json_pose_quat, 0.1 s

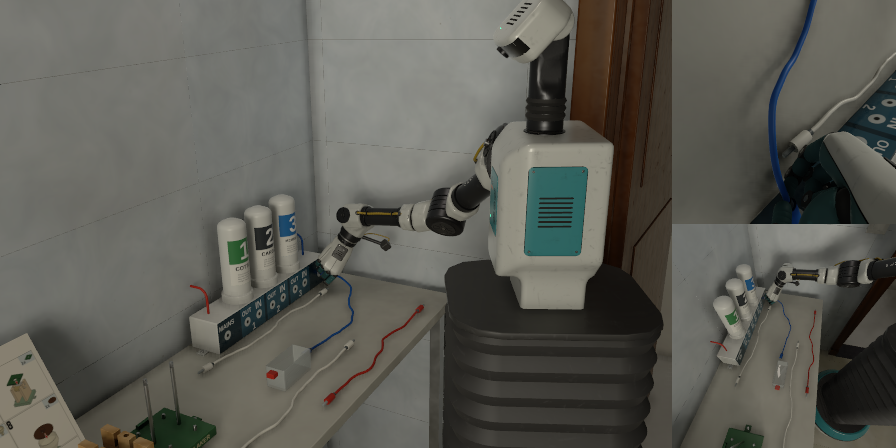R 453 -657 852, 43 -58 -69, 36 81 -46, 0, tips 19 37 105, 20 56 107, 7 44 66, -10 42 59, -22 41 53. Base. Camera 225 1166 1646, 10 -94 -33, -99 -9 -4
{"arm": {"position": [0.453, -0.657, 0.852], "rotation": [0.270, 0.111, 0.912, -0.287], "gripper": 0.000, "thumb": [0.019, 0.037, 0.105], "index": [0.020, 0.056, 0.107], "middle": [0.007, 0.044, 0.066], "ring": [-0.010, 0.042, 0.059], "little": [-0.022, 0.041, 0.053]}, "base": [0.000, 0.000, 0.000]}

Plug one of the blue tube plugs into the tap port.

{"arm": {"position": [0.465, -0.663, 0.858], "rotation": [0.277, 0.113, 0.908, -0.292], "thumb": [0.019, 0.045, 0.102], "index": [0.021, 0.047, 0.104], "middle": [0.007, 0.045, 0.064], "ring": [-0.010, 0.043, 0.057], "little": [-0.022, 0.041, 0.051]}}
